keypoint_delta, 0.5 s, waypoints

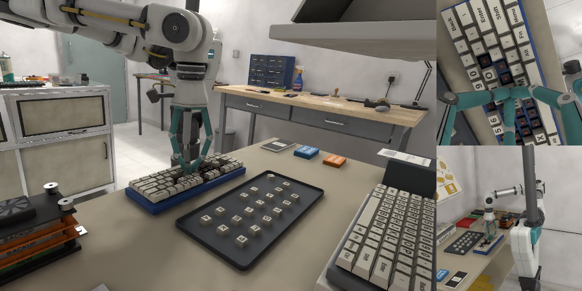R -53 253 560, 1 100 -1, 3 1 100, 0, tips 0 -5 199, 5 3 199, -6 4 199. Base. Camera 300, 2 33 95, 100 -7 0

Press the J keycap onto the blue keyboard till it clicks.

R510491496499500496499500512t500492500i506503501m494503500 B500501500
